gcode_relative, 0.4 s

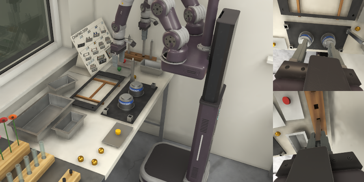R 444 -400 965, -1 0 -100, -1 -100 0, 16. L 402 116 1021, 1 0 -100, -11 -99 0, 60. Base. Camera -277 1519 1861, 31 -77 -55, -92 -39 4

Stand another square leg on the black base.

T1 G91 G1 X-27.9 Y55.7 Z44.8 A-0.4 B0.2 C0.0 S8.9
